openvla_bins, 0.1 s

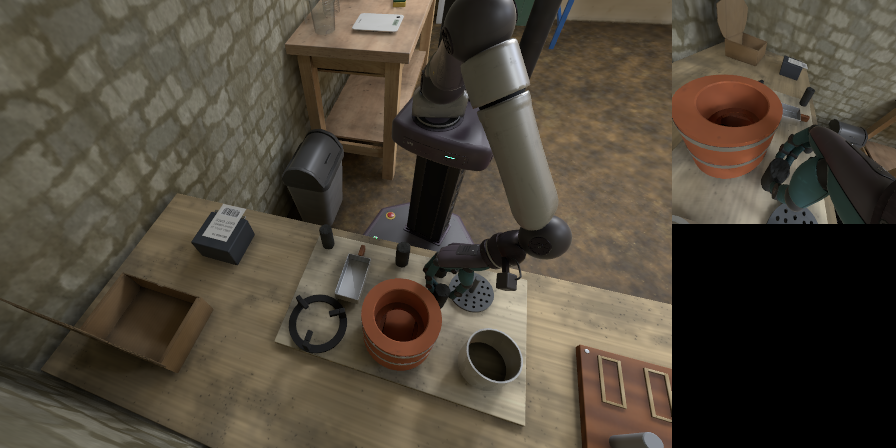R 232 142 717, -6 76 65, -84 -39 37, 27, tips 15 24 124, 24 67 126, 6 66 125, -10 41 57, -21 41 52. Camera 1600, -10 -58 -81

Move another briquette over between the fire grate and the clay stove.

128 129 129 128 128 128 33 128 129 127 128 128 128 128 127 128 128 128 128 128 128 128
